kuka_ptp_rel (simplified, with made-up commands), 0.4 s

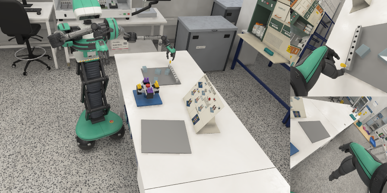R joints 106 23 -77 80 -110 91 -126, 556 -44 454, 0 0 -100, 100 0 0, 96, tips 15 -12 123, 21 106 124, 4 106 125, -13 107 122, -28 104 102. L joints -33 47 63 78 64 -65 -23, 216 754 125, -1 1 -100, -88 -48 0, 23, tips 15 -20 124, 15 -73 126, 7 -43 74, -10 -40 66, -22 -39 60. Torso joints 414. Base. Camera 1930 -483 1245, -69 39 -61, 46 89 5

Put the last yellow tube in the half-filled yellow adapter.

R: PTP_REL {A1 -0.01, A2 0.07, A3 0.02, A4 0.07, A5 0.01, A6 0.00, A7 0.00}
L: PTP_REL {A1 1.56, A2 -0.83, A3 -2.58, A4 -2.60, A5 -0.10, A6 2.80, A7 -1.99}
L: GRIP(11.1)
L: SET_thumb({thumb_x -1.0, thumb_y -8.8, thumb_z 0.8})
L: SET_index({index_x 0.1, index_y 10.8, index_z 0.1})
